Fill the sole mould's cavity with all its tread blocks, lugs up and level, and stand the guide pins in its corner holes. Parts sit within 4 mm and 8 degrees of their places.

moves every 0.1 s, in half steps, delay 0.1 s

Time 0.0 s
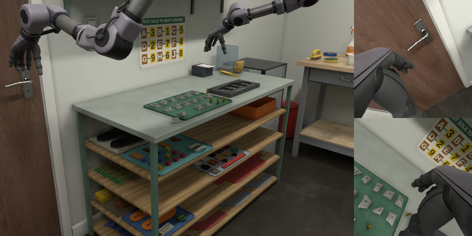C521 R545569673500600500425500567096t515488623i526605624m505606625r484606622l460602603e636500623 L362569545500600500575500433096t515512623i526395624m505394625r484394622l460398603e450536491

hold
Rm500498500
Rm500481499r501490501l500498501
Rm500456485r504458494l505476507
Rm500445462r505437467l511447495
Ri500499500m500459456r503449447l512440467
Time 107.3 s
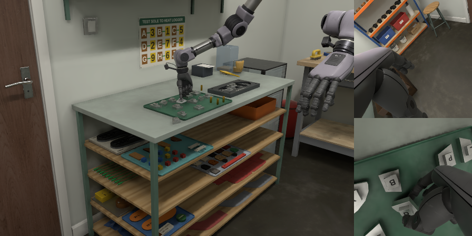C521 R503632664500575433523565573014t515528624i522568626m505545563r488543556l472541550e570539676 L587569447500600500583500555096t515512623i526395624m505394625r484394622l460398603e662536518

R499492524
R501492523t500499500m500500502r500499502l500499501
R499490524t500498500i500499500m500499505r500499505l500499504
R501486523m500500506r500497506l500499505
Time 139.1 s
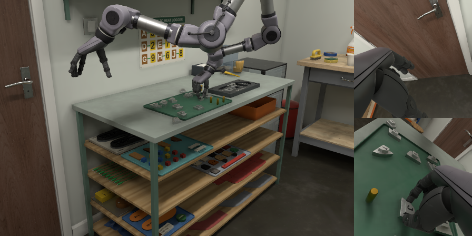C521 R529633680496600496419494442009t515530625i522564626m505543574r489540566l473538559e615547674 L422569531500600500598500480096t515512623i526395624m505394625r484394622l460398603e525536528

Rm500500497l500500497
Ri499490497m500500497r500500497
R500500500m500500497r500500497l500500498
R500498500t502508498m500500497l500500498
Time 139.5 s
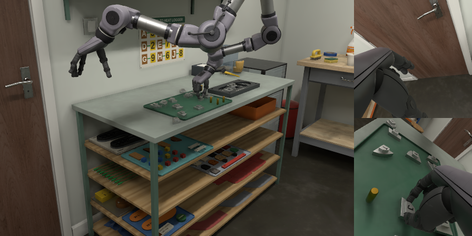C521 R529633680496600496419495442007t514532624i522564626m505543570r489540562l473538556e615547674 L422569531500600500598500480096t515512623i526395624m505394625r484394622l460398603e525536528

R500496500m500500497r500500497l500500498
R500492500
R500488500m500500497r500501497l500501498
R500478500
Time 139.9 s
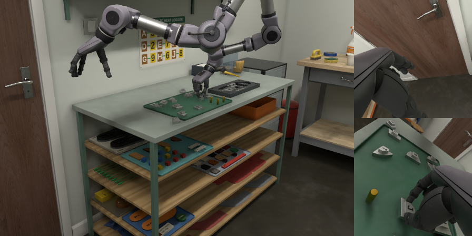C521 R529632680496600496419495442006t514532624i522563626m505543567r489540559l473538554e615547674 L422569531500600500598500480096t515512623i526395624m505394625r484394622l460398603e525536528

R500464500m500500497r500501498l500501498
R500452500
R500448500
R500458500t503509498m500501499r500501499l500501499
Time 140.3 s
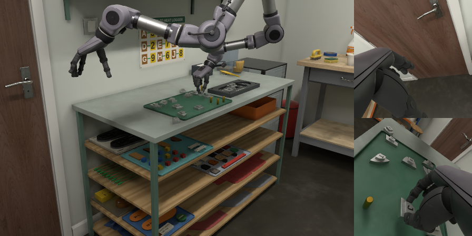C521 R529624680496600496419495442006t514532624i522563625m505543564r488542556l473539552e619546675 L422569531500600500598500480096t515512623i526395624m505394625r484394622l460398603e525536528

R500478500
hold
hold
hold
hold
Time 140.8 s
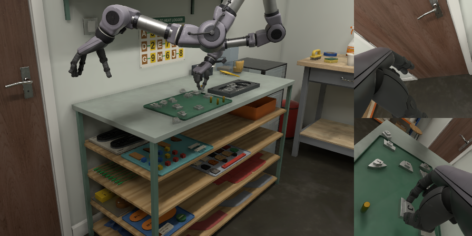C521 R529620680496600496419495442007t514532624i522564626m505544563r488543556l472540551e621545676 L422569531500600500598500480096t515512623i526395624m505394625r484394622l460398603e525536528

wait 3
R510498515
R523494530
R540490550499502498500
R548488559497502497500
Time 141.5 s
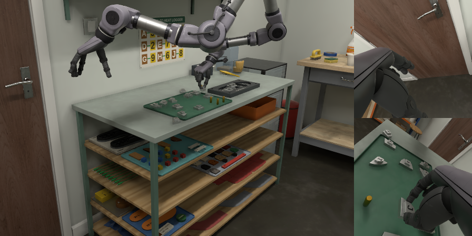C521 R532619684496600496418495442007t514532624i522564626m505544563r488543556l472540551e623543679 L422569531500600500598500480096t515512623i526395624m505394625r484394622l460398603e525536528

R556490573497502497500
R562492579497504497500
R566496581498504494500
R566498581498504494500
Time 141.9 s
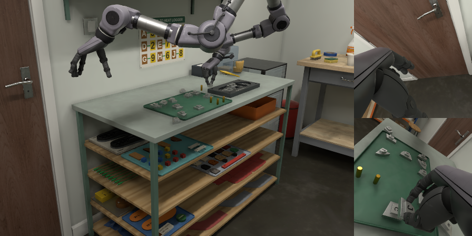C521 R544617699499600494417496444007t514532624i522564626m505544563r488543556l472540551e631533698 L422569531500600500598500480096t515512623i526395624m505394625r484394622l460398603e525536528

R560500577497502497500
R555502571497502497500
R549510564497502497500
R541518552499502496500
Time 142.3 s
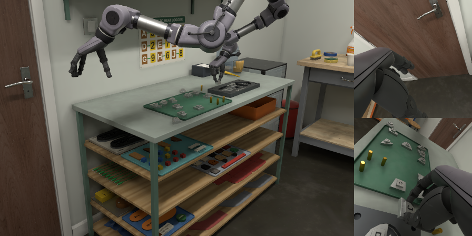C521 R556618714502600492416497446007t514532624i522564626m505544563r488543556l472540551e633518716 L422569531500600500598500480096t515512623i526395624m505394625r484394622l460398603e525536528

R526530531
R512536514
R503536503
R501528502
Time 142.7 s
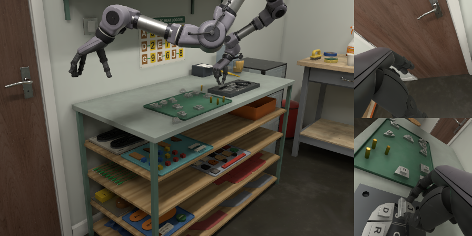C521 R561624720503600492416498446007t514532624i522564626m505544563r488543556l472540551e631517718 L422569531500600500598500480096t515512623i526395624m505394625r484394622l460398603e525536528

R500514500
hold
hold
hold
hold
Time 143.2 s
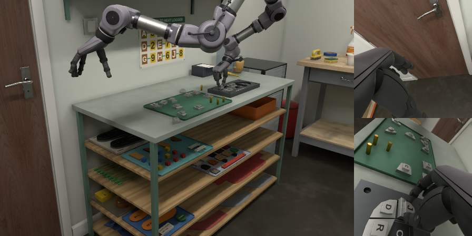C521 R561627720503600492416498446007t514532624i522564626m505544563r488543556l472540551e630521715 L422569531500600500598500480096t515512623i526395624m505394625r484394622l460398603e525536528

R500502500500502500500
R501506502
R502506499500502503500
R502504499
R501504502500500500500
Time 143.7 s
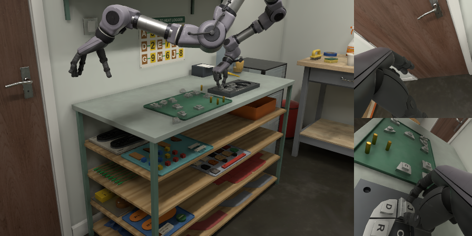C521 R561627720502600492415497448007t514532624i522564626m505544563r488543556l472540551e630522715 L422569531500600500598500480096t515512623i526395624m505394625r484394622l460398603e525536528

hold
hold
R498502501
hold
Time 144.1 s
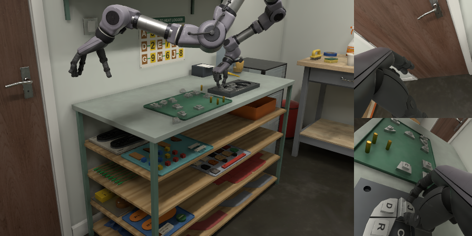C521 R561628720502600492415498447007t514532624i522564626m505544563r488543556l472540551e629522714 L422569531500600500598500480096t515512623i526395624m505394625r484394622l460398603e525536528

R499504498503500503500
R502504499504500505500
R503504497505500506500
R502502499504500505500
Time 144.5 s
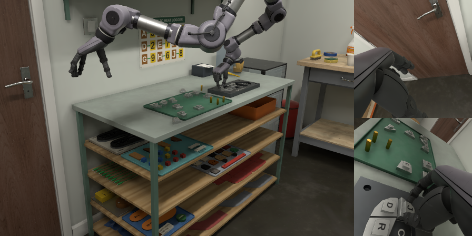C521 R561629720500600494415497447007t515532624i522564626m505544563r488543556l472540551e629523714 L422569531500600500598500480096t515512623i526395624m505394625r484394622l460398603e525536528

hold
hold
hold
R502502499504500505500
R503504497506500508500
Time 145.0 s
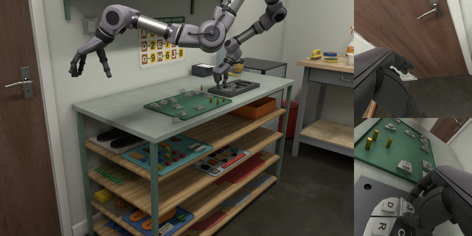C521 R561629720499600495415496447007t515532624i522564626m505544563r488543556l472540551e630522713 L422569531500600500598500480096t515512623i526395624m505394625r484394622l460398603e525536528

R503506495505500509500
R499506496504500507500
R499506498
R499506498
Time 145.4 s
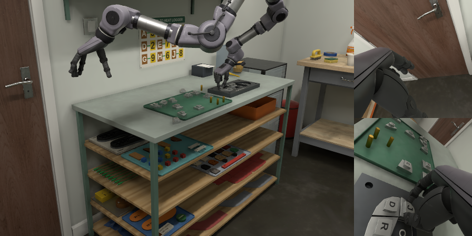C521 R561630719493600498415494447007t515532624i522564626m505544563r488543556l472540551e632522712 L422569531500600500598500480096t515512623i526395624m505394625r484394622l460398603e525536528

R497504500
hold
R494502500t503509497m500501500
hold
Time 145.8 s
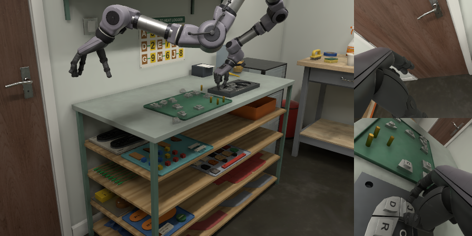C521 R561631719493600499415493447007t515532624i522563625m505544563r488543556l472540551e631523712 L422569531500600500598500480096t515512623i526395624m505394625r484394622l460398603e525536528

R497500500
hold
Rt502508498i500495498
Rt501502500i500498500
Rt500499500i500501500
hold
Rt500499500i500501500
R500502500i500501500
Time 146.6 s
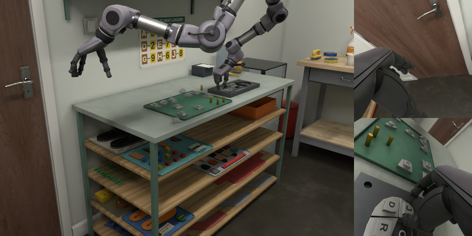C521 R561631719493600499415493447011t515528624i522563625m505545563r488543556l472540551e631523712 L422569531500600500598500480096t515512623i526395624m505394625r484394622l460398603e525536528

Rt500498500i500502500
hold
Ri500502500
Ri500502500
Ri500502500
R500498500
R500494500
R500484500
R499470498m500499505r500498504l500499504
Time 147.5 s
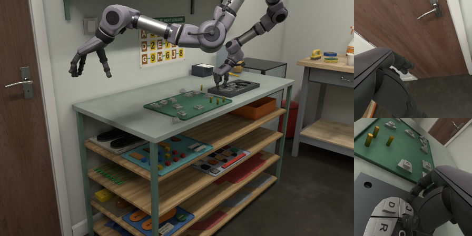C521 R561630719493600499415493447014t515527624i522566625m505545563r488543556l472540551e631523712 L422569531500600500598500480096t515512623i526395624m505394625r484394622l460398603e525536528

R492458491i500500501m500498507r500497506l501498505
R483452480500498500500i500501501m500498508r500498508l501498506
R464464454499496498500m500500506l500499504
R449480433497496497500m500500504r500500504l500500503
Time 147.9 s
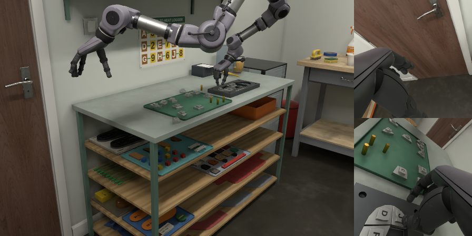C521 R559623717493600499416493447013t515527624i522566626m505543570r489540562l473538556e634517715 L422569531500600500598500480096t515512623i526395624m505394625r484394622l460398603e525536528

R437494422496496498500l500500502
R439498425
R444502434499496498500m500500501r500500501
R452508441499496498500
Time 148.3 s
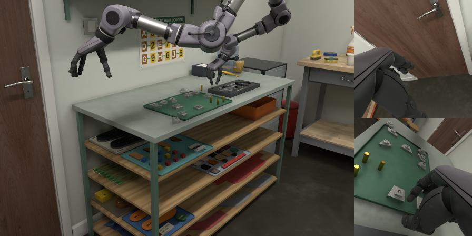C521 R548620703495600497417494444013t515527624i522567626m505543574r489540565l473538559e634527704 L422569531500600500598500480096t515512623i526395624m505394625r484394622l460398603e525536528

R463514453499496498500
R473522465
R484526482
R495526494
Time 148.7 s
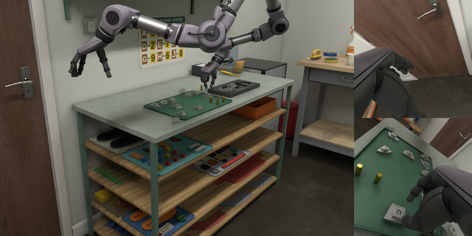C521 R540623693496600496418494442013t515527624i522567626m505543574r489540566l473538559e628537691 L422569531500600500598500480096t515512623i526395624m505394625r484394622l460398603e525536528

R500516500
hold
hold
hold
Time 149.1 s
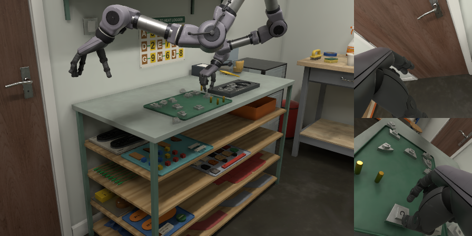C521 R539626692496600496418494443013t515527624i522567626m505543574r489540566l473538559e626539689 L422569531500600500598500480096t515512623i526395624m505394625r484394622l460398603e525536528

R503512503
R501522504499498498500
R500526503
R500522500
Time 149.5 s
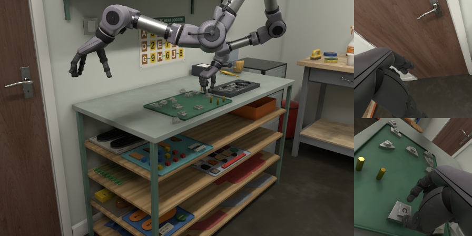C521 R539629693496600495419494442013t515527624i522567626m505543574r489540566l473538559e625540689 L422569531500600500598500480096t515512623i526395624m505394625r484394622l460398603e525536528

R503520500
R500516500
hold
hold
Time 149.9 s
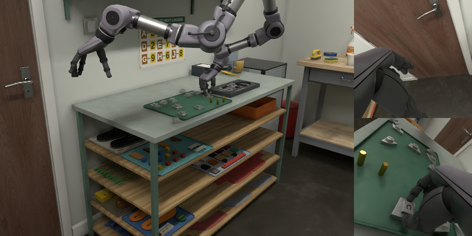C521 R539633693496600495419494442013t515526624i522566626m505543574r489540566l473538559e622541688 L422569531500600500598500480096t515512623i526395624m505394625r484394622l460398603e525536528

Rt500502500i500498500
Rt500505500i500495500
hold
Rt500505500i500494500
R503504500t500503500i500498500
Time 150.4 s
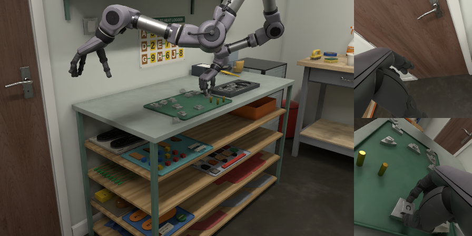C521 R539633693496600495419494442009t515529625i522564626m505543574r489540566l473538559e622541688 L422569531500600500598500480096t515512623i526395624m505394625r484394622l460398603e525536528

Rt500504499i499494498m500500499r500500499
Rt501509497i499490496m500500497r500500497l500500498
Rt501509497i499488496
Rt501509497m500500497r500500497l500500497
Rm500500497r500500497
R501500502t501509498m500500497l500500498
Rm500500497r500500497l500500498
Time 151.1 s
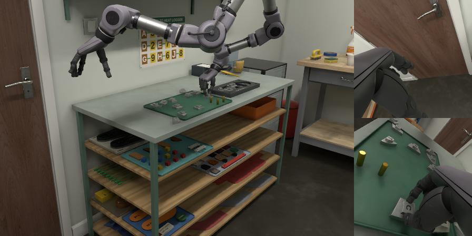C521 R539633693496600495419494442007t515531624i522562626m505543570r489540562l473538556e622541688 L422569531500600500598500480096t515512623i526395624m505394625r484394622l460398603e525536528

R500496500
R500492500t502510498m500500497r500501497l500501498
R500484500
R500470500m500500497r500501498l500501498
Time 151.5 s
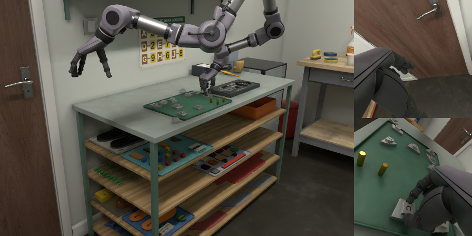C521 R539632693497600495419494442007t514530624i522562626m505543567r489540559l473538554e622541688 L422569531500600500598500480096t515512623i526395624m505394625r484394622l460398603e525536528

R500456500
R500448500
R500450500t503510497m500501499r500501499l500501499
R500470500
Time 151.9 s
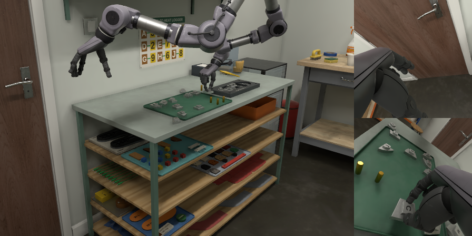C521 R539624693497600495419494442007t514530625i522562626m505543564r488541557l473539552e627538691 L422569531500600500598500480096t515512623i526395624m505394625r484394622l460398603e525536528

R500488500
hold
hold
R511496517
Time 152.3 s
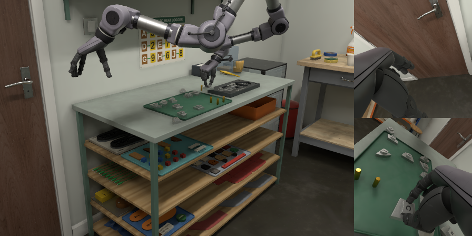C521 R539620693496600495419494442008t515530624i522562626m505544563r488542556l472540552e629537692 L422569531500600500598500480096t515512623i526395624m505394625r484394622l460398603e525536528

R526492533497500500500
R541490554494500500500
R548490566492500499500
R558492577492502499500
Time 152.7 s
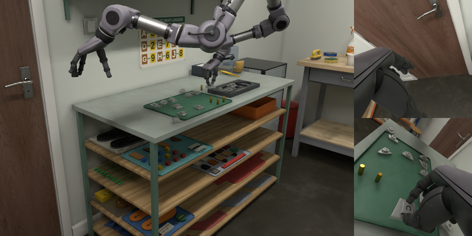C521 R544619698497600493419493442008t515530624i522562626m505544563r488542556l472540552e631531701 L422569531500600500598500480096t515512623i526395624m505394625r484394622l460398603e525536528

R563494583490502498500
R565498583490502498500
R559498579492500499500
R551506567492500499500
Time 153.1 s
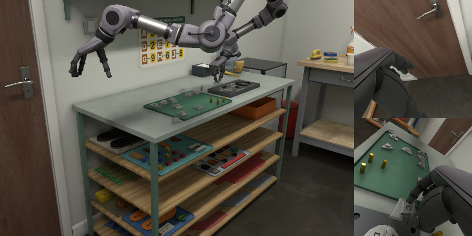C521 R557618715498599487418491443008t515530624i522562626m505544563r488542556l472540552e631515720 L422569531500600500598500480096t515512623i526395624m505394625r484394622l460398603e525536528

R542514559492502499500
R527526538
R517536520496500498500
R505536506
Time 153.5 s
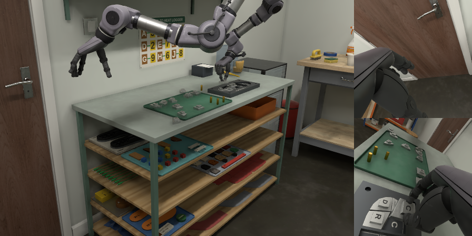C521 R565620727497598483418488445008t515530624i522562626m505544563r488542556l472540552e627513724 L422569531500600500598500480096t515512623i526395624m505394625r484394622l460398603e525536528

R501528502
R500514500
hold
R500500500
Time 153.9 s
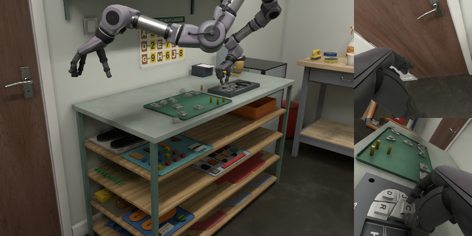C521 R566626727498598481418488444008t515530624i522562626m505544563r488542556l472540552e624519721 L422569531500600500598500480096t515512623i526395624m505394625r484394622l460398603e525536528

hold
hold
R500504500
R500508500
R500508500501500502500
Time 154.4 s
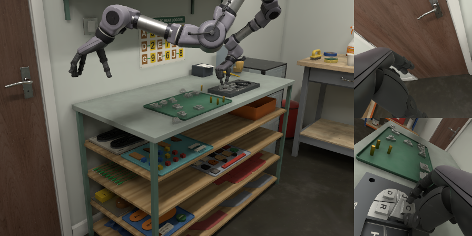C521 R566626727498598482418488444008t515530624i522562626m505544563r488542556l472540552e624520720 L422569531500600500598500480096t515512623i526395624m505394625r484394622l460398603e525536528

R500506500
hold
R500502503
hold
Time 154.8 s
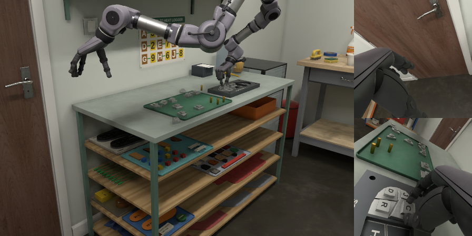C521 R566628727498598482418488444008t515530624i522562626m505544563r488542556l472540552e624521719 L422569531500600500598500480096t515512623i526395624m505394625r484394622l460398603e525536528

R500500503
R500502500502500499500
R500504500504500499500
R502504499507500499500
